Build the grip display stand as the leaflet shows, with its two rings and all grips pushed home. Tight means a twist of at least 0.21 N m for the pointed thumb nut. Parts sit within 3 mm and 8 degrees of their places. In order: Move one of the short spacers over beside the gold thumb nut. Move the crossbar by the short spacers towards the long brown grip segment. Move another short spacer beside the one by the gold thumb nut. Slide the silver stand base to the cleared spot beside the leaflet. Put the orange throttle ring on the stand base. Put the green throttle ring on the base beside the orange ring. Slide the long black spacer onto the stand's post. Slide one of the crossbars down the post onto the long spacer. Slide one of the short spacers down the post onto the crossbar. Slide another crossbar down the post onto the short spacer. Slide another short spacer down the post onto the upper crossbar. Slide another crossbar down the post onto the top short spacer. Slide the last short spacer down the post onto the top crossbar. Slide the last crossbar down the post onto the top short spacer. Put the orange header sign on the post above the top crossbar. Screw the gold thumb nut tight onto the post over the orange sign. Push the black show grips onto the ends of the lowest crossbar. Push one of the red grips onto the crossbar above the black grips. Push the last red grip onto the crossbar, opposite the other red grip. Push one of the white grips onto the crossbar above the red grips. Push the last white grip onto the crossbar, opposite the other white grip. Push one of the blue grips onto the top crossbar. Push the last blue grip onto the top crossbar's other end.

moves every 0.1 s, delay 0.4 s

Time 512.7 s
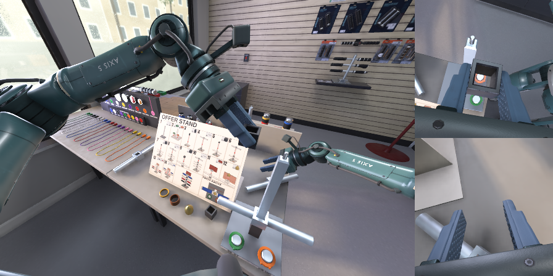C533 R564608360436567537551501586046e619551270 L523532302567567467456500410032e417523309 E507534

L511500499
L522501497500500501500
L531502496
L536502495
L530503496501499500500
L520506497
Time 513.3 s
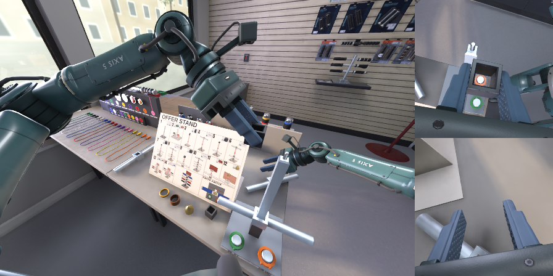C533 R564608360436567537551501586046e619551270 L527532302567567467456500410032e420522310 E507534

L510509499
L503513500
L500515500
L499515500
L499514500
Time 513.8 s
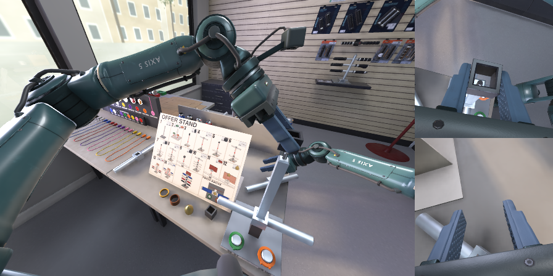C533 R564608360436567537551501586046e619551270 L542534299566568468456500410032e433519313 E507534

L500512500e497502500
L500507500
hold
hold
L500511501
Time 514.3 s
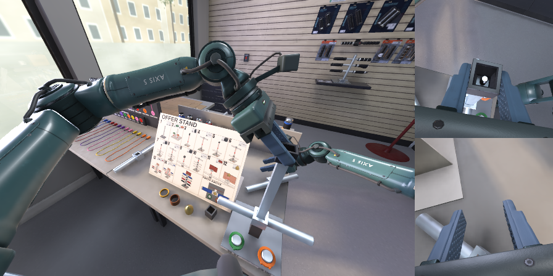C533 R564608360436567537551501586046e619551270 L542542299566568468456500410032e433523314 E507534

L500523501
L500535501
L500542501
L500547502
L500548502
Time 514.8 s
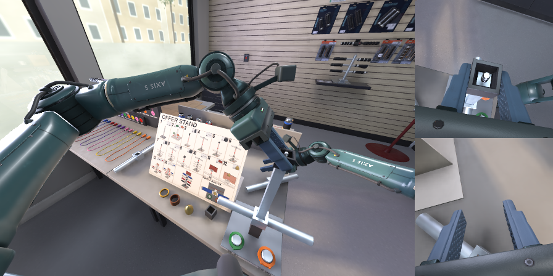C533 R564608360436567537551501586046e619551270 L542547299566568468456500410032e432524314 E507534

L500548502
L500548502500500500500
L500546502e499523499
L500542502500500500500e502518499
L500532502
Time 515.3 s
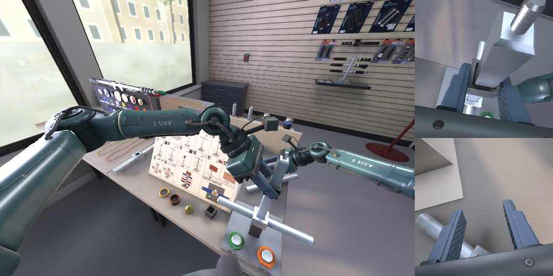C533 R564608360436567537551501586046e619551270 L542571299566568468456500410032e431536315 E507534

L500522502
L500514502
L500511502
L500506502
hold
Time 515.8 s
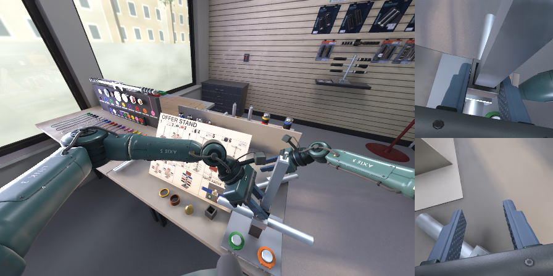C533 R564608360436567537551501586046e619551270 L542592299566567467456500410032e430548314 E507534

hold
L500502501500500501514
L500501501
hold
L499497500
L492491503
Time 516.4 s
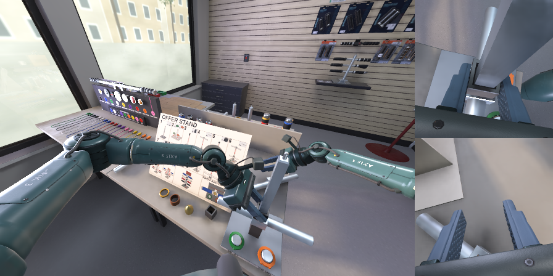C533 R564608360436567537551501586046e619551270 L542596299567567467456500410032e430551314 E507534

L484485507
L474482513500498500500
L466483518500495500500
L458491523500490500500
L451500527500485500500
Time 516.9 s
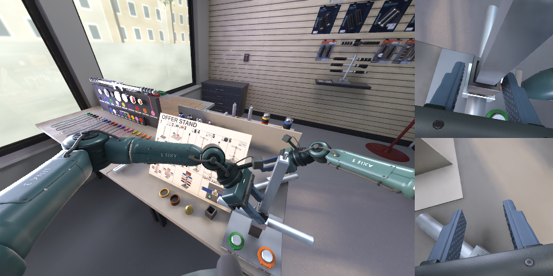C533 R564608360436567537551501586046e619551270 L540594300566567467456500410046e429550314 E507534

L448505529500483500500
L447506529500483500512e453497469
L448505529500483500500e457495467
L447505529500483500500e461496465
L447506529500483500500
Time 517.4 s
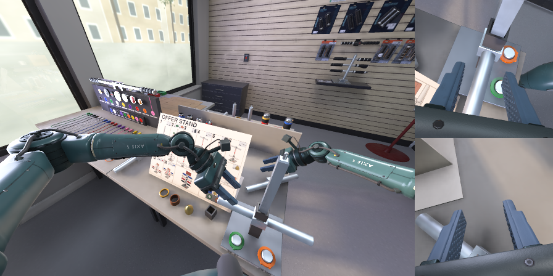C533 R564608360436567537551501586046e619551270 L520588311570567478470500405046e408546307 E507534

L447506530500483500500
L447505530500483500500
L446505530500483500500
L446505530500483500500
L446506530500483500500
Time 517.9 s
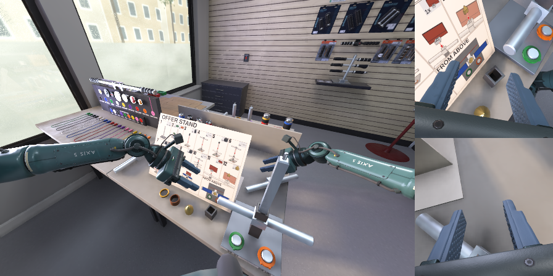C533 R564608360436567537551501586046e619552270 L491592327574567502502500400058e385545288 E507534

L447506532500482500500
L448506534500482500500
L449507537500483500500
L451508539500483500500
L454509542501482501500e503499508
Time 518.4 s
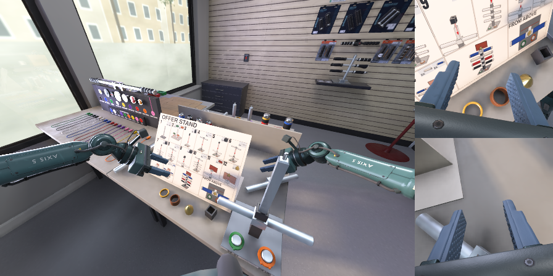C533 R564608360436567537551501586046e619552270 L461595344570567525534500406058e375544273 E507534

L456510545501482501500
L459510548500483500500
L461512548500483500500
L464512548500483500500
L467511545500484500500
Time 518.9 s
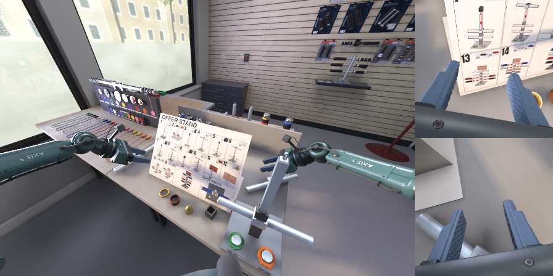C533 R564608360436567537551501586046e619551270 L433599364557567547563500422058e374544271 E507534

L475509535501487500500
L483506523501491501500
L492502511
hold
L501500501
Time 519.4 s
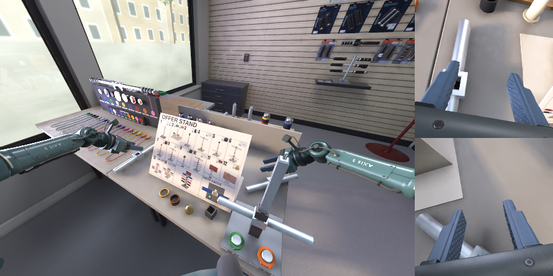C533 R564608360436567537551501586046e619551270 L412605390540567562584500446058e382548283 E507534

hold
hold
L500508498500502499500
L499517496499504499500
L498528496499504499500
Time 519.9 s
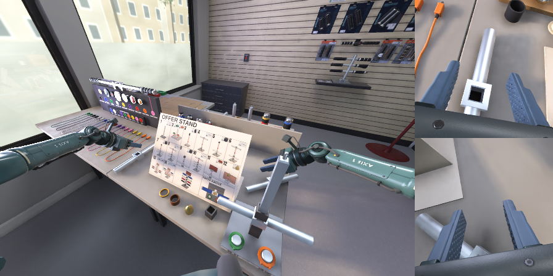C533 R564608360436567537551501586046e619551270 L407606396535567566588501453058e385550287 E507534

L499533498
L500531499500501500500
L500523500
L500517500
L500512500
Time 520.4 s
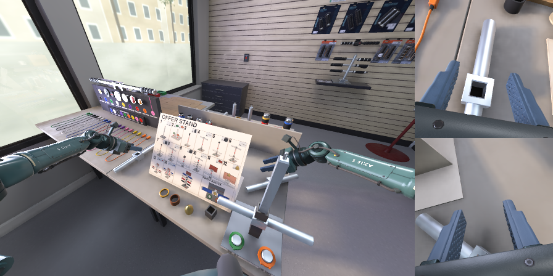C533 R564608360436567537551501586046e619551270 L407613395538567564586500449058e387554288 E507534

L500507500
L500502500
hold
L500500500500500500460
L500500500500500500460
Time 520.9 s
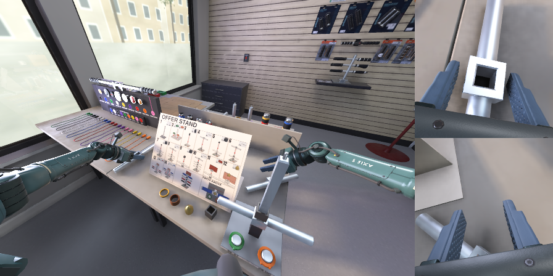C533 R564608360436567537551501586046e619551270 L407626394539567563585499448058e391561290 E507534

L500500500500500500460
L500500500500500500460
L500500500500500500490
L500500500500500500490
L500500500500500500490
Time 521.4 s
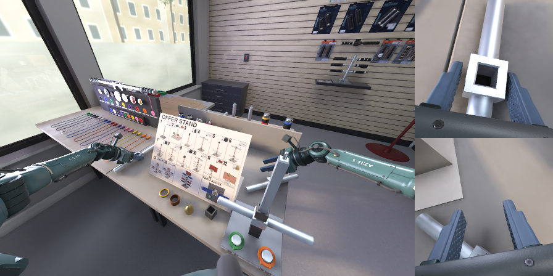C533 R564608360436567537551501586046e619551270 L407626394539567563585500448046e391562290 E507534

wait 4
L500488500
L500474500
L500457500
L500447499
L500441498e486469493
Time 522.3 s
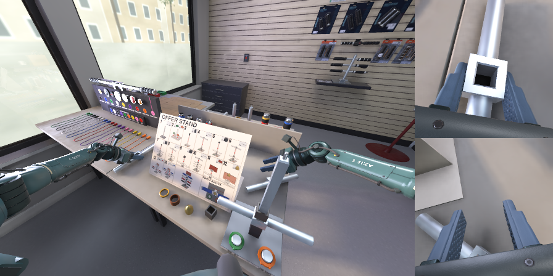C533 R564608360436567537551501586046e619551270 L407626394539567563585500448040e391562290 E507534

L501438497
L502438494
L505439490
L508441484
L512443478500501500500
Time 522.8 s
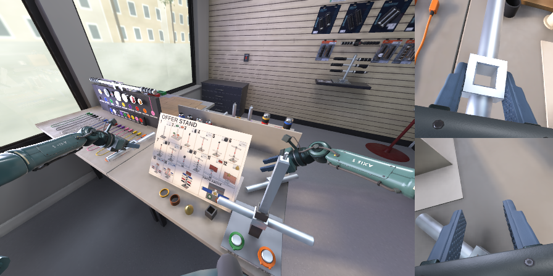C533 R564608360436567537551501586046e619551270 L407604394539567563585500448040e384549286 E507534

L516447471500503500500
L519451466500506500500
L522454463501510499500
L526457460501513499500
L529460458500516500500
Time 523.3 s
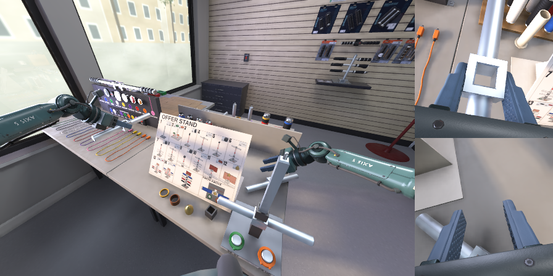C533 R564608360436567537551501586046e619551270 L410571387539567563585500448040e378537278 E507534

L533463457500519500500
L538468457500520499500
L542473457500520499500e500493498
L546478459500520500500
L550483460501520500500
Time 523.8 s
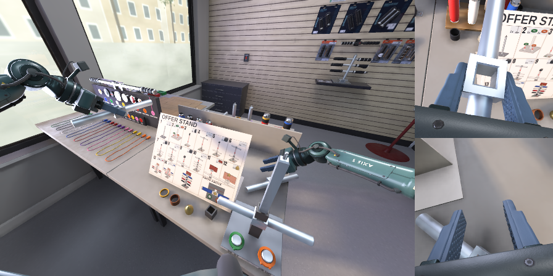C533 R564608360436567537551501586046e619551270 L423547367550567555574500433040e373534269 E507534

L554490462500520499500
L555494464500520499500
L555496466500520500500
L555497467500519500500e513490522
L556499467500519499500e516488524
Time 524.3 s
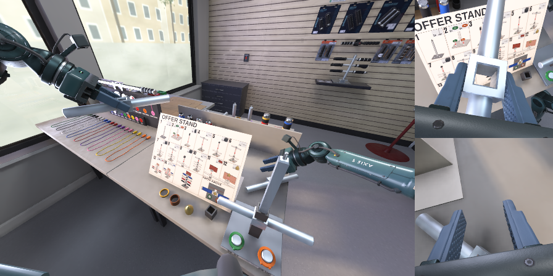C533 R564608360436567537551501586046e619551270 L446534344566567534546500411040e374531269 E507534

L555499467500519499500e520489527
L554499467500519499500e525489530
L554499467500519499500e529490532
L553498467500519500500e534489533
L553498468500519500500e539489533
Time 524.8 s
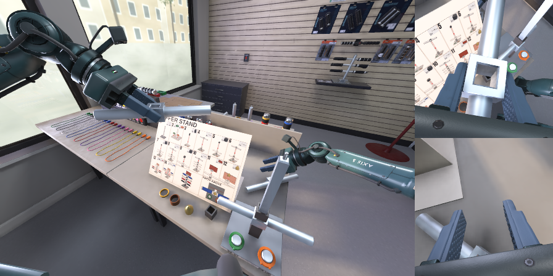C533 R564608360436567537551501586046e619551270 L476532325574567508511500401040e380526280 E507534

L551499469500518499500e544490531
L548499471499516499500e543491526
L536499478499512499500
L524499485500509499500
L511498493
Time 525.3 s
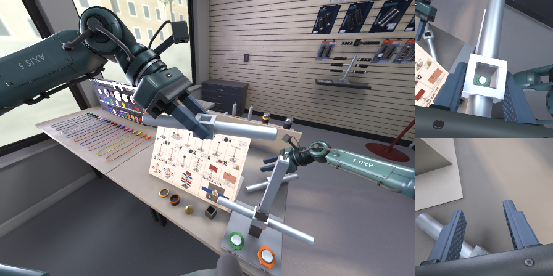C533 R564608360436567537551501586046e619551270 L505532307572567482475500403040e398520297 E507534

hold
hold
hold
L511500502
L523500504
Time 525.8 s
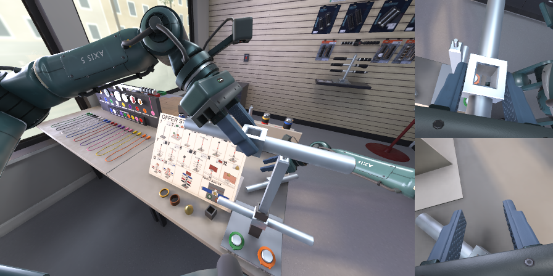C533 R564608360436567537551501586046e619551270 L523532296567567467455500411040e414517306 E507534

L534500506
L538501507
L532503506
L522505504500499500500
L511508502
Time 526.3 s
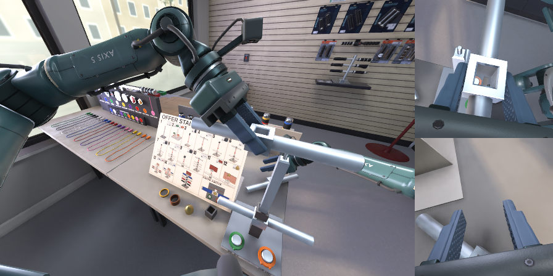C533 R564608360436567537551501586046e619551270 L527532297567566467455500410040e419516308 E507534

L503512501
L500513500
L500513500
L499514500
L499512500e496502500
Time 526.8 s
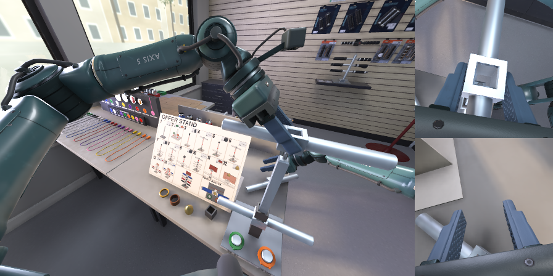C533 R564608360436567537551501586046e619551270 L542535299567567467456500410040e432516311 E507534

L499506500
hold
hold
hold
L500510501
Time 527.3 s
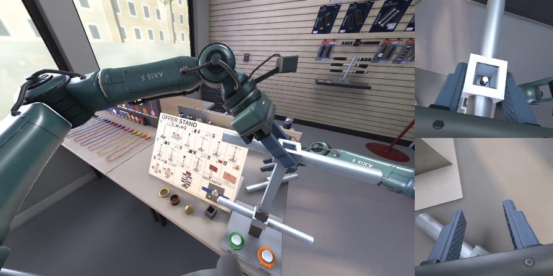C533 R564608360436567537551501586046e619551270 L542542299567567467456500410040e431519312 E507534

L500523501
L500536501
L500544501
L501549502500500499500
L501549502
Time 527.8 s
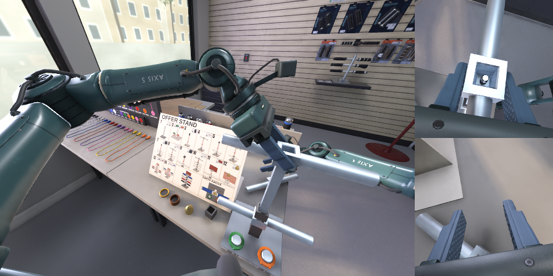C533 R564608360436567537551501586046e619551270 L542545299567567467456500410040e431520312 E507534

L500548503
L501544503e501521502
L501534503e502515502
L501523503e502509501
L501516503
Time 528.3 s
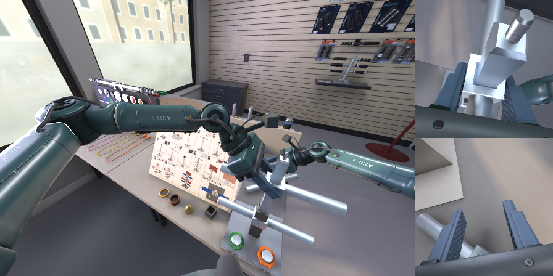C533 R564608360436567537551501586046e619551270 L542569299567566467456500410040e430532314 E507534

L501509503
L501505503
L501501503
hold
hold
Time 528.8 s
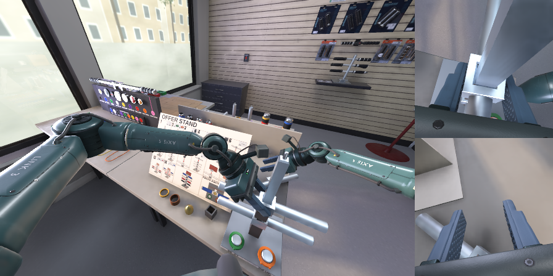C533 R564608360436567537551501586046e619551270 L542586299567566467456500410040e431540315 E507534

L501500502501500500514
hold
hold
L499499500
L492492502
L484485506500499500500
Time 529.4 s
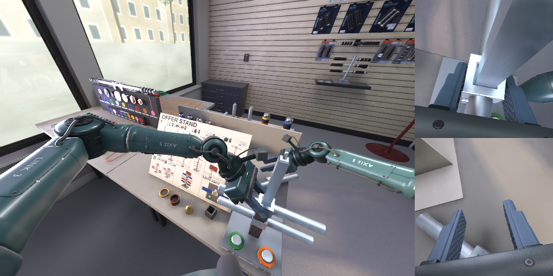C533 R564608360436567537551501586046e619551270 L542588299567567468456501410045e431541315 E507534

L476480511500496501500
L470477513501491502500
L464479514501482505500
L459484515502474508496
L457490515501470509500
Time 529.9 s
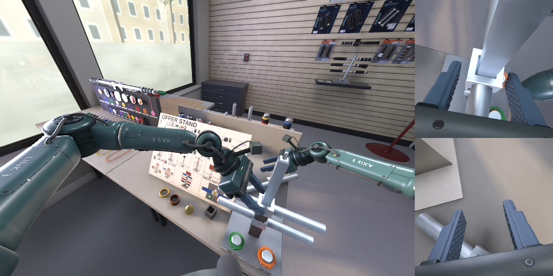C533 R564608360436567537551501586046e619551270 L538583301567567469457501410054e427539314 E507534

L458498514500469509500
L464515513499468509500
L472532511498468509500
L482542508497469509500
L490545506497469508500
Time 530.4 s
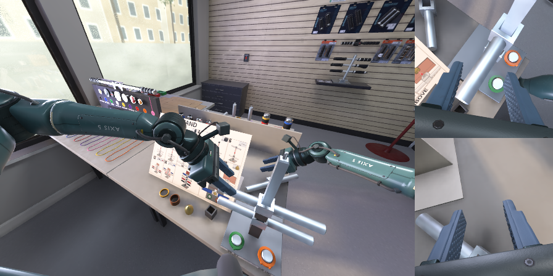C533 R564608360436567537551501586046e619551270 L516574310566575499498501400050e408523305 E507534

L495547505496469507500
L496544504495470506500e533523521
L497536502496475505500e530519516
L498525500497483504500
L499513500498491502500
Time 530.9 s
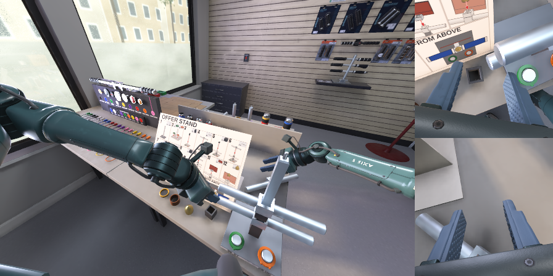C533 R564608360436567537551501586046e619551270 L505594314544585528553500415050e408520304 E507534

hold
hold
hold
L500507498500501500496
L499516497
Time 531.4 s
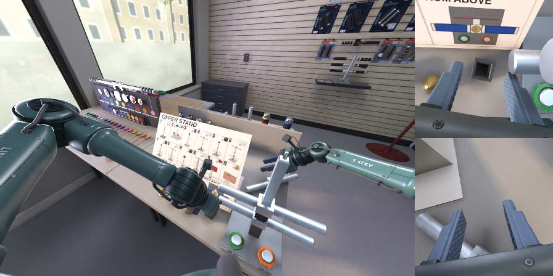C533 R564608360436567537551501586046e619551270 L504608315527590535578500438050e421530312 E507534

L501525499499501500500
L503530501
L504527503e507517504
L504520504500501499500e508511501
L503515504
L502511503500500500500
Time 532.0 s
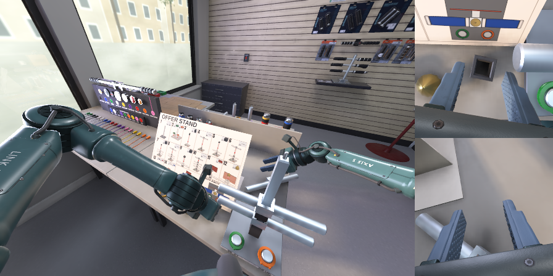C533 R564608360436567537551501586046e619551270 L504615314528590534577500437046e422535313 E507534

L502506502
hold
hold
L500499500500500500460
L500499500500500500460
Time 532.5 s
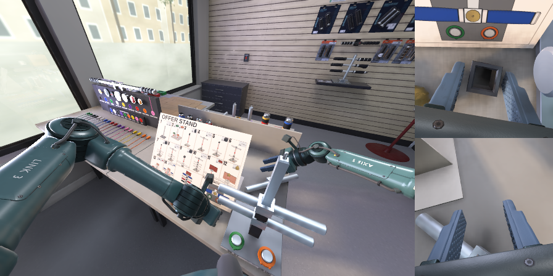C533 R564608360436567537551501586046e619551270 L506625316528590534577500436046e425541313 E507534

L500500500500500500460
hold
hold
hold
hold
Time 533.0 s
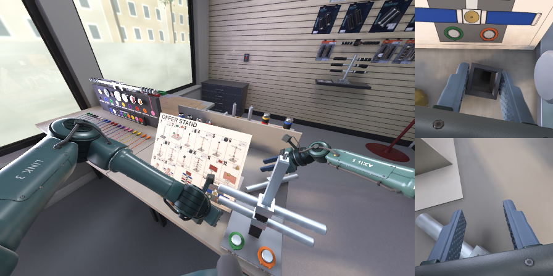C533 R564608360436567537551501586046e619551270 L506626316528590534577500436032e425542314 E507534

hold
L497489497
L494477494
L489468497498501501500e486473495
L483463502496503504500e481462492
L475457509493506507500
L470453515491507508500
L469450518491507508500
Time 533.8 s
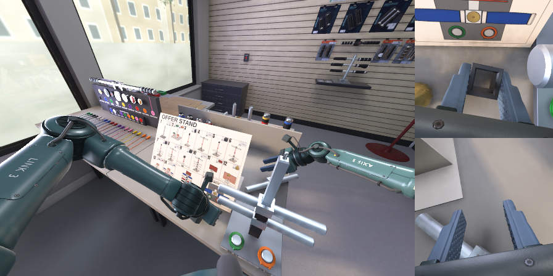C533 R564608360436567537551501586046e619551270 L505621315528590534577500436032e423539313 E507534

L469450518491508509500
L469451518491508510500
L470453517492507509500
L477464513494506507500
L485476509496504505500
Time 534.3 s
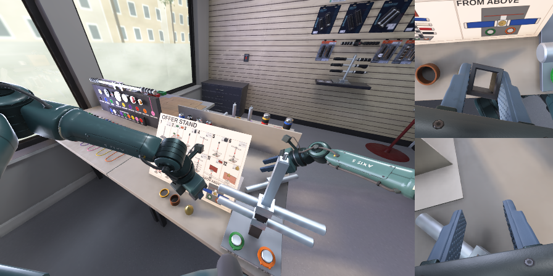C533 R564608360436567537551501586046e619552270 L491598321520596520570500429032e409519305 E507534

L492488505
hold
hold
hold
hold
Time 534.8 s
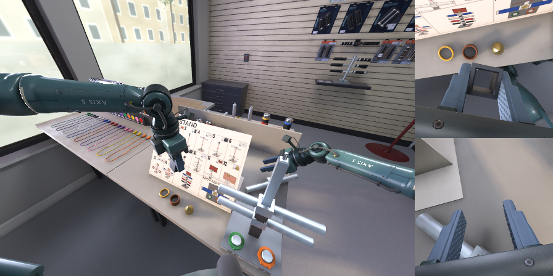C533 R564608360436567537551501586046e619552270 L478576328508600506561500421032e403512298 E507534

hold
L500501501
hold
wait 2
B500499501
B499497502
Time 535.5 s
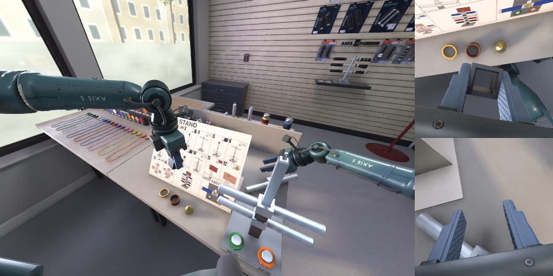C533 R564608360436567537551501586046e619552270 L477576329507600506561500421032e403512298 E507534

B498495505
B496492507
B495489510
B494486513
B494484515
B493481517
B492479519
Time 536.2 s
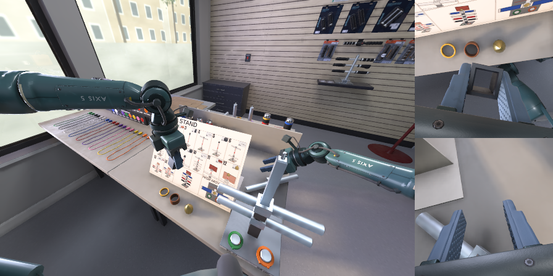C533 R564608360436567537551501586046e619552270 L477576329507600506561500421032e403512298 E507534

B491476522
B490474524
B489472525
B488470527
B488468529
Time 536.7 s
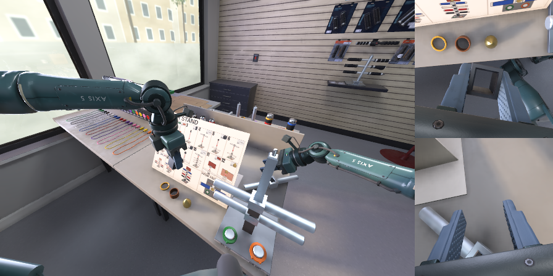C533 R564608360436567537551501586046e619552270 L477576329507600506561500421032e403512298 E507534

B487467530
B487465531
B486464533
B486463534
B486462535
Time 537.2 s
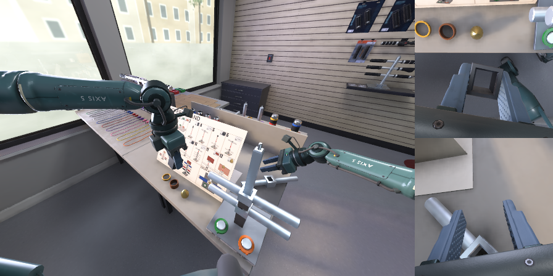C533 R564608360436567537551501586046e619552270 L477576329507600506561500421032e403512298 E507534

B486461536
L501500500 B485460536
B485460536
B485460536
L500500500 B485461536
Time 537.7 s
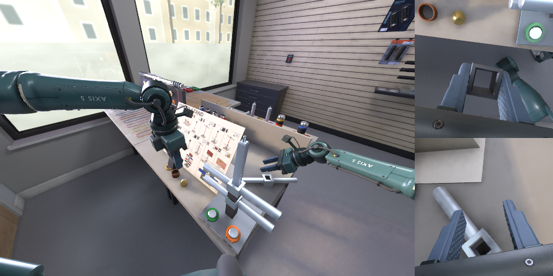C533 R564608360436567537551501586046e619552270 L477576329507600506561500421032e403512298 E507534

B485461536
B485461535
B486461534
B486463534
B486464533
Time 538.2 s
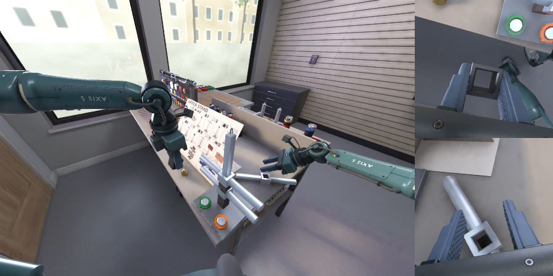C533 R564608360436567537551501586046e619552270 L477576329507600506561500421032e403512298 E507534

B487465532
B487466530
B488468529
B489470527
B489472526
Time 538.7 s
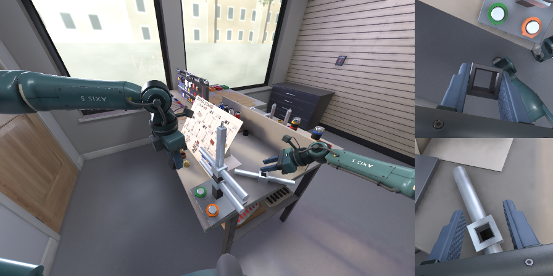C533 R564608360436567537551501586046e619552270 L477576329507600506561500421032e403512298 E507534

B490474524
B491477521
B492479519
B492481517
B493483515
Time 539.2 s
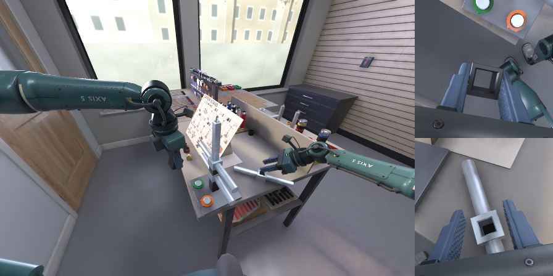C533 R564608360436567537551501586046e619552270 L477576329507600506561500421032e403512298 E507534

B494486513
B496489511
B497492508
B498495505
hold
